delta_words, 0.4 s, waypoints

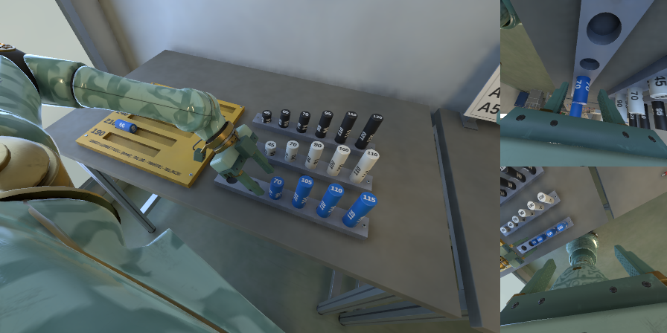R 271 110 110, 0 100 0, 79 0 -61, 110. L 31 402 277, 65 71 -27, 39 -1 92, 56. Base. Head 38 52. Camera 465, 0 79 62, 100 0 0

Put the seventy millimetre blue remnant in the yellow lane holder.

R right 0 L right 19 down 22 near 9 tipnear 1 close 18 B500500500 E500500
